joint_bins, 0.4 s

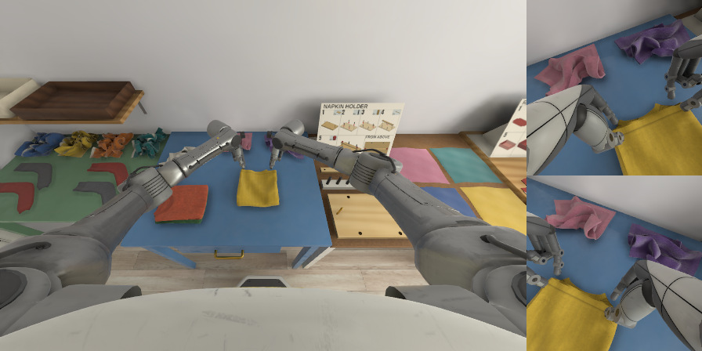R joints 55 22 -65 65 63 -62 59, 695 -40 838, -47 30 -83, 87 0 -49, 7, tips 16 34 134, 17 67 135, 7 47 81, -11 43 71. L joints 47 24 -49 68 55 -70 50, 693 102 837, -47 -31 -83, -87 0 49, 8, tips 16 -33 134, 17 -67 135, 7 -47 80, -11 -43 71. Torso joints 841. Base. Head 0 54. Camera 132 0 1529, 58 0 -81, 0 -100 0

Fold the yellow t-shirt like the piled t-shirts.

113 149 126 183 65 141 170 35 128 127 128 128 129 128 128 128 128 128 128 128 111 145 124 180 83 145 158 35 128 128 128 128 127 128 128 128 128 128 128 128 127 128 128 128 128 128
